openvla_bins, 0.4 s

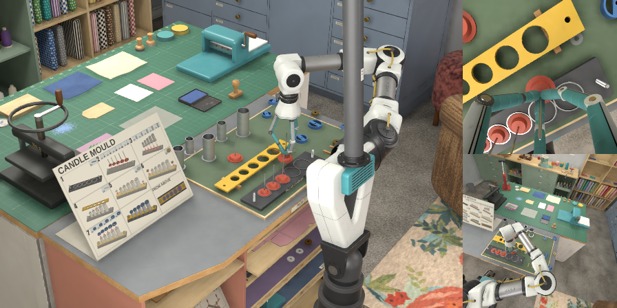R 185 -10 2441, -1 83 56, 98 11 -15, 0, tips 0 -5 199, 6 4 199, -5 3 200. Base. Camera 2275, 1 -83 -55

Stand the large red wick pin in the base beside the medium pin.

139 144 110 128 128 128 0 128 128 128 128 128 128 128 128 128 128 128 128
